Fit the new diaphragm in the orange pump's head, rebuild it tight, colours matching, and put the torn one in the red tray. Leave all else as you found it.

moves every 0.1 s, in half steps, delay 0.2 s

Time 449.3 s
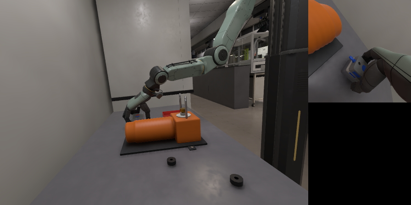C511 R476555423499596529400500494069t520512649i531600650m508600650r486548580e586481442

hold
Rt500505500i500497500m500496500
Rt500508500i500494500m500493500
Rt500511500i500491500m500490500
Rt500504500i500494500m500495500
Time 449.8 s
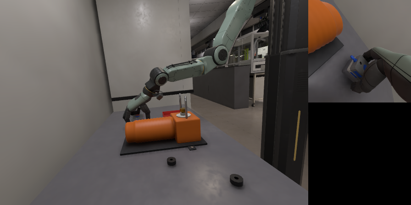C511 R476555423498596529400500494065t520514649i531599650m508598650r486548580e586480442

Rt500503500i500499500m500501500
Rt500509499i499495499m500495499r500500499
Rt501522496i499489498m500489497r500500496
Rt502531493i498483497m499483496
Rr500500496
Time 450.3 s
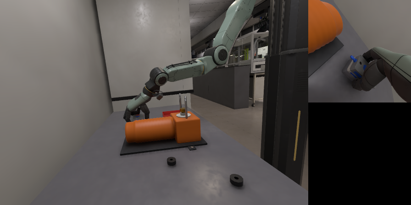C511 R476555423498596529400500494053t520521649i531594650m508594650r486548578e586480442

Rt503531492i498482497m499482495r500500497
Rr500500497
Ri499482497r500501497
Rr500501497
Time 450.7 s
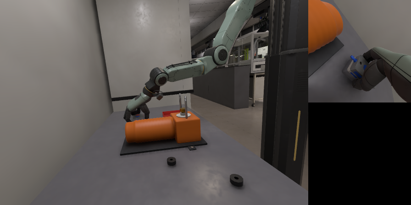C511 R476556423498596529400500494052t519522649i530593650m508593650r486548574e586480442

R502490501
R501474498r500501497
R503450495t501530493i498483497m500484496r500501497
R509428489
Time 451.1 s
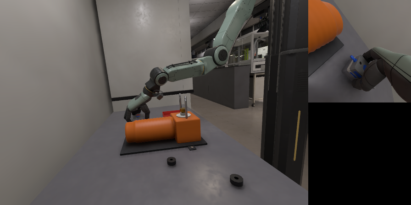C511 R476554423499596529400501494052t521521649i531593650m508592650r486550570e586481442

R522420481t500528493i499485497m500485496r500502498
R535422470t500527494m499486496
R545432462t501526494
R554442456501500498500t501525495i498486498m499487497
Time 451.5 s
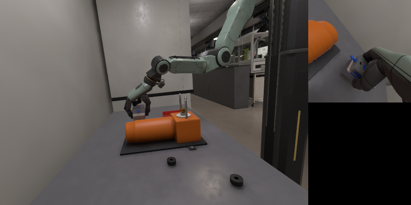C511 R481539419498596528400500494052t520521649i531592650m509592650r486552567e591484442

R555446454i498487498
R556446452
R556446452i499487498
R557446453
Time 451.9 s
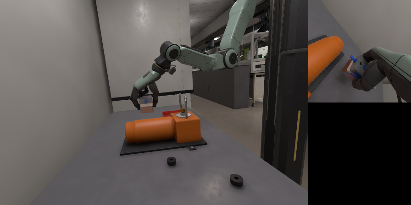C511 R492528409498596528400500493052t520521649i531592650m508592650r486552567e598487440

R557448453
R555448454
R555446454
R556446452
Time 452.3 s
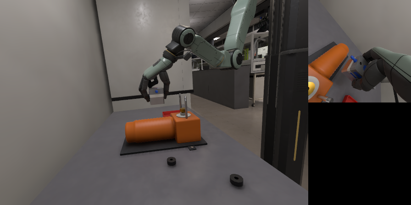C511 R505517399498596529400500493052t520521649i531592650m508592650r486552567e603488436

R556446452
R555446454
R554450456
R551460456
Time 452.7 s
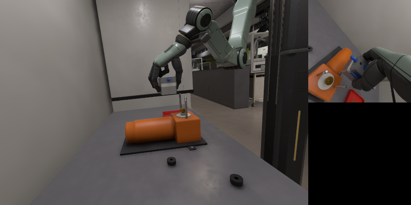C511 R517506389498596528400500493052t520521649i531592650m508592650r486552567e605487431

R544482464
R532510475
R520526484t500526494
R510526492
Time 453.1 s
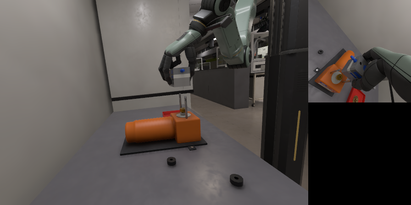C511 R526504381498596529400500494052t520521649i531592650m508592650r486552567e608487427

R503516499
R500506500
R500498500t500528494i499486498m500486496
hold
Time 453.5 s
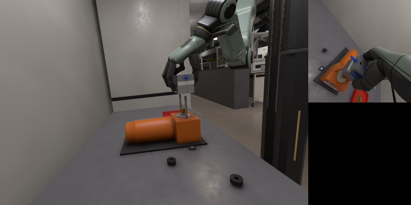C511 R527509380499596529400501494052t520521649i531592650m508592650r486552567e610488428

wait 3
R502494501t501526494
hold
R502494501
hold
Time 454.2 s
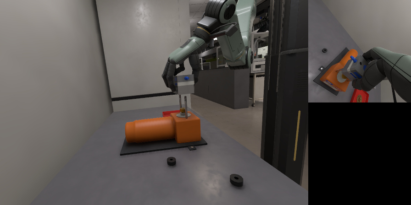C511 R527508380499596529400501494052t519521649i531592650m509592650r486552567e610488428

hold
R502502501
R502510501502502501500
R500512500
R500512500
R502514501
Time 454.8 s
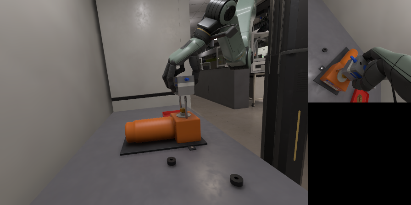C511 R527511380499596529400501494052t519521649i531592650m509592650r486552567e610488429

R502518501
R501520498
R501520498
R502522501
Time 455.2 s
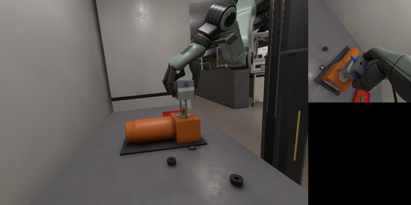C511 R527515380499596530400500495052t519521649i531592650m509592650r486552567e611489430

R502522501
R503522499
R503520499
R502522501
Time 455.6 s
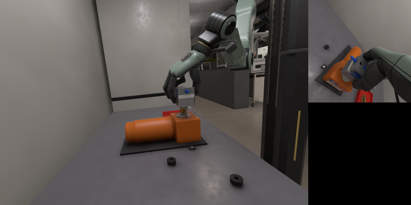C511 R527521380499596530400500495052t519521649i531592650m509592650r486552567e613490431

R502522501
R501520498
R501520498
R502516501
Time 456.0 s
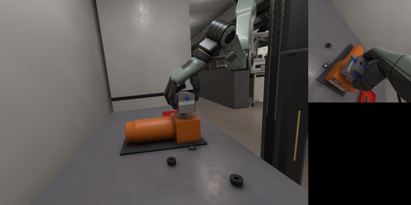C511 R527527380499596529400500495052t519521649i531592650m509592650r486552567e613490432

R502510501
R501504498
hold
Rt502526494i499487498
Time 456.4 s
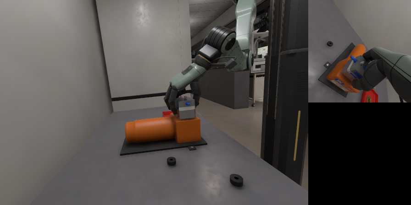C511 R527531380499596529400500495052t519521649i531592650m509592650r486552567e614490433

hold
R502500501t502520496i499490498m499490497
Rt500507499i500497499m500496499
Rt500499500i500501500m500501500
hold
Rt500499500
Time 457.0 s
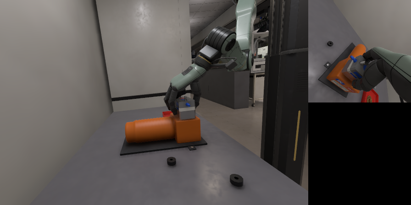C511 R527531380499596529400500494056t519519649i531594650m509594650r486552567e614490433

Ri500501500m500501500
Rt500497500i500503500m500503500
Rt500493500i500507500m500507500r500498504
Rt500493500i499506500r500497507
Rt500496500i499503500m500503500r500497508
Rr500499507
Ri500499500r500500505
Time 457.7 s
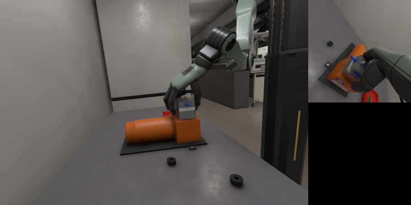C511 R527531380499596529400500494069t519513649i531601650m509601650r486549572e614490433

Rr500500504
hold
hold
hold
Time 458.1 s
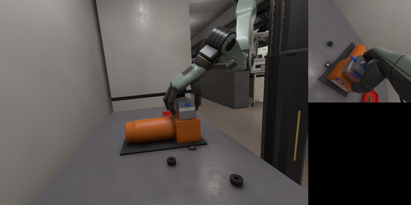C511 R527531380499596529400500494069t519512649i531600650m509601650r486549579e614490433

hold
R498500499
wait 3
R500480500
R500462500
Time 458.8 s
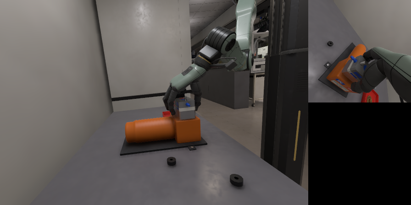C511 R527531380499596529400500494069t519512649i531600650m509601650r486549579e614490433

R500452500
R500448500
R500446500500500500500
R500448500
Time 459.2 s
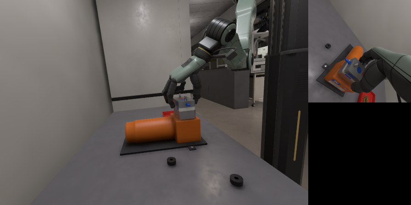C511 R527521380498596529400500494069t519512649i531600650m509601650r486549579e612489431

R499444497
R495440492498500499500
R488456474494498499500
R478480453491498499500t500502500i500499500m499498500
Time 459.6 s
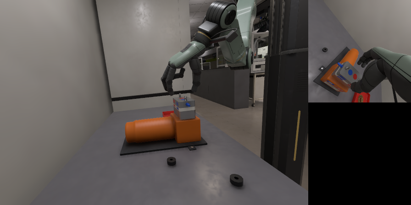C511 R527509379498596528400500494069t519512649i531600650m509600650r486549579e610487428

R469512436487498499500t500505500i500495500m499494500
R463538427482496498500t500509500i500492500m500491500
R462552425482496498500t500511500i500490500m500490500
R464556426481496500500t500511500i500489500m500489500
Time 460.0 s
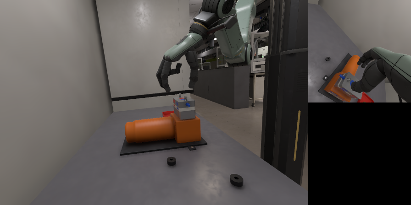C511 R520510366499598519400501492060t519517649i531595650m508595650r486549579e604483422

R466562429481496500500t500510500i500493500m500494500
R469570436484496499500t500502500i500494500m500494500
R473580445486498500500t500503500i500496500m500496500
R478590456486498500500i500498499m500498499
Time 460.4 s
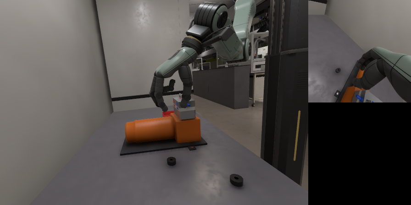C511 R513524350500600508401501489038t519528649i531585650m508585650r486549579e599478416

R484594469490498501500t501512498i499494499m500494498r500500498
R491592480492498502500t500502500i500499500m500499500r500500501
R496574488t500505499i500498500m500497500r500500499
R500554496t499496501i501502501m500502501r500500501
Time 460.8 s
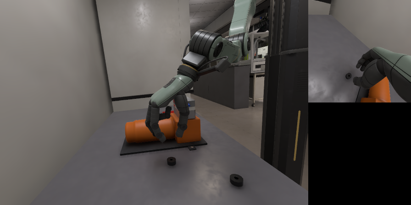C511 R509544342501600501401501488026t520535648i530580649m508580649r486549579e595473413

R501530498
R502514501i500501500
hold
hold
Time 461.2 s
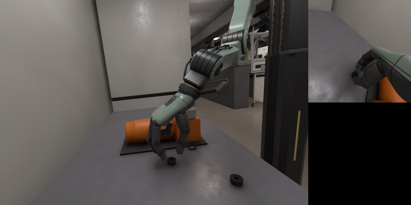C511 R508551341500600500401500488031t519531649i531581650m508581650r486549579e594472411

hold
R499516502
R499530502
R500530500
R500520500
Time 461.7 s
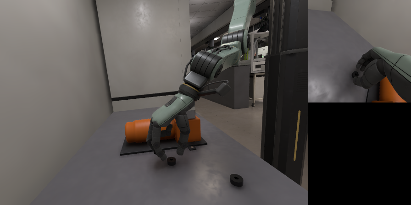C511 R508554341500600500401500488031t519531649i531581650m508581650r486549579e593471410

R502512501
hold
hold
Rt500503500i500499500m500498500
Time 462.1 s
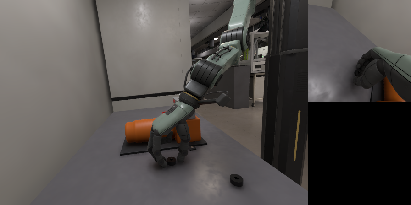C511 R508558341500600500401500488031t519531649i531581650m508581650r486549579e592469409

Rt500506500i500496500m500495500
Rm500495500
Rt500506500i500496500m500495500
Rt500505500i500495500m500495500
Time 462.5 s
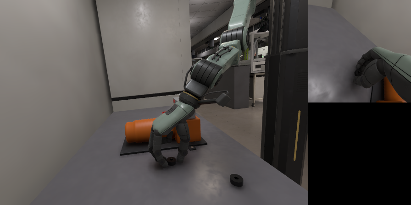C511 R508558341500600500401500488024t519535649i531578650m508577650r486549579e592469409

Rt500501500m500499500
Rt501510497i500497499m500496498r500500499
Rt502519494i499494498m500492496r500500496
Rt502522493i499493497m500491496
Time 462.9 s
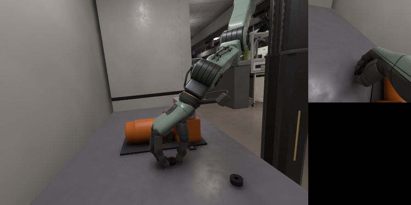C511 R508558341500600500401500488020t519536649i531575650m508575650r486549579e592469409

Ri498491497m499490496r500500496
Rt502521493r500500497
Rt502522492i498490497m499489495r500500497
Rt502523492r500501497
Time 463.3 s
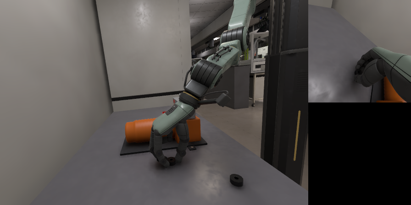C511 R508558341500600500401500488018t520538648i531576650m508575650r486549574e592469409

R498496499i499489496m500488495r500501497
R498478499r500501497
R499456502
R503442507500494500500r500501497
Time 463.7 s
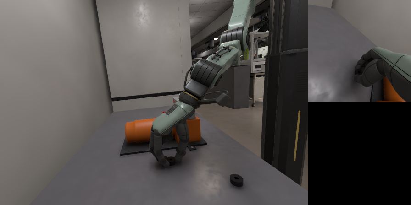C511 R508556341500600500401500488017t520539648i531575649m508575650r486550571e592470410

R506436509501486498500
R507434511501482498500
R510434518500472500500
R514436523500460500500
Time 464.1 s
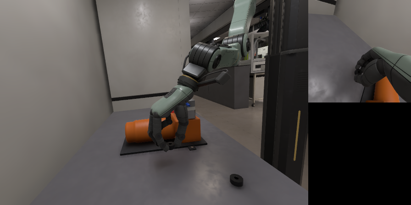C511 R509542343500600500402500479017t520539648i531575649m508575650r486551568e596476416

R516440527501454498500
R518448532499448497500
R518454535499444497500
R518456535500440500500
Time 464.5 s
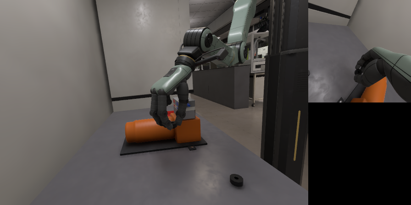C511 R513529348500600500415500448017t520539648i531575649m508575650r486551568e599483426

R520456536500438500500
R522454537501436498500
R522450540499432497500
R522450540499432497500
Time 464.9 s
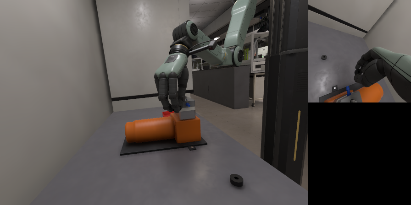C511 R518519356499600500447500415017t520539648i531575649m508575650r486551568e598484432

R521450542501432498500
R521450542502432497500
R521452539502432497500
R519476533502440497500
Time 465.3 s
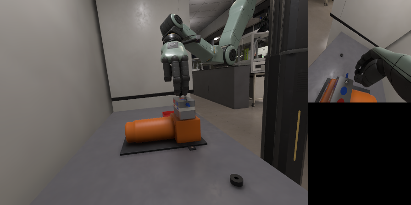C511 R523508365499600500497500400017t520539648i531575649m508575650r486551568e590481435

R515504528502450497500
R510526518499468497500
R505536508499486497500
R501528503
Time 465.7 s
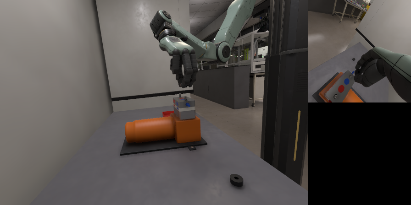C511 R527507371499600500533500406017t520539648i531575649m508575650r486551568e585478435

hold
R500502500
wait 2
R502508501
R501514503
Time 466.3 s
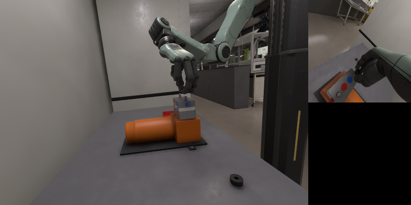C511 R527511371500600500535500406017t520539648i531575649m508575650r486551568e585478435

R501518503
R500518500
R500516500
R502516501500506500500
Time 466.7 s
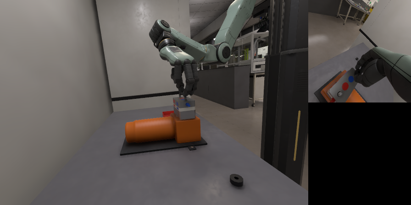C511 R527514372500600500535500406017t520539648i531575649m508575649r486551568e586479435

R502510501500536500500
R502502501502568501500
R503500502501580503500
R502500501499582502500
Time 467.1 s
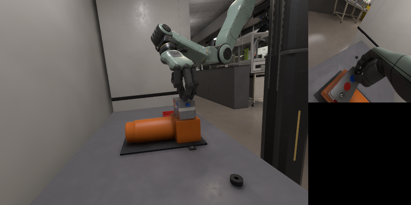C511 R527516372501600500517500401017t519539648i532575649m508575649r486551568e593484438

R503500499500578500500
R503500499500574500500
R501500498500572500500
R501500498501572503500
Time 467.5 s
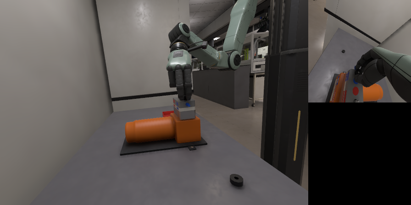C511 R528516372501600500458501409017t519539648i531575649m508575649r486551568e606490442

R501500498501570503500
R501500498500570500500
R500500500500570500500
R501500498502570501500
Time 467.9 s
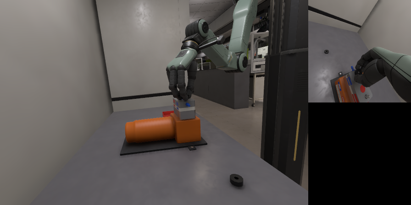C511 R528516371500600500417500444017t519539648i532575649m508575649r486551568e613492441

R501500498502572501500
R501500498500574500500
R501500498500576500500
R501502498503580499500
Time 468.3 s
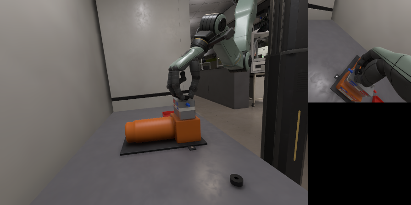C511 R528517371500600499400500495017t519539648i532575649m508575649r486551568e613490434

R501500498503582499500
R500500500500566500500t501513496i498494498m500493497r500501500
R500500500500532500500t500501500i500499500m500499500r500501500
R500500500501504498500t500499500i500501500m500501500r500499500
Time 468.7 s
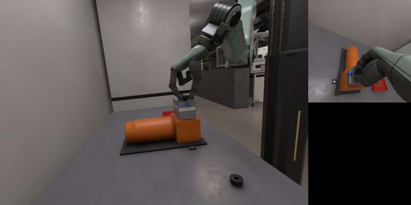C511 R528517371500600500415500552017t519539648i532575649m508575649r486551568e607484422

R502500501501492498500r500499500
R502500501500476500500t500500499i500501500m500501500
R500502500500446500500t500499500i500501500
R499500502498426499500i500501500m500502500
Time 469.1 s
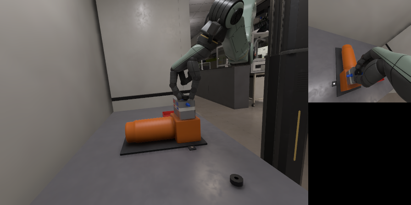C511 R528516371500600500416500555021t519537649i532577649m508577650r486550568e608485423

R501498503498422499500
R499498502499424502500
R499500502499426502500
R500500500497428501500t500499500r500499503
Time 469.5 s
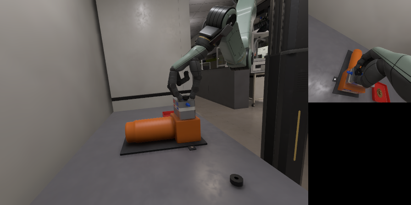C511 R528516371501600501400501504024t519536649i532578649m508578650r486550568e613491434

R500498500498430499500t500498500i499500500r500499506
R499498502498432499500r500498507
R499500502498432499500r500499506
R499500502498430499500
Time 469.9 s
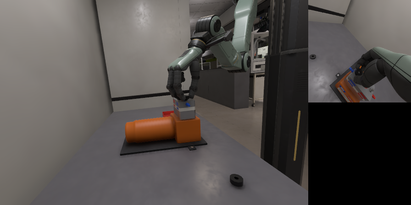C511 R528516371500600501413501451025t519534649i531578649m508579650r487549572e613492440

R497500501498428499500r500500502
R497500501498426499500
R499498502500426500500r500500501
R499498502500422500500r500500502
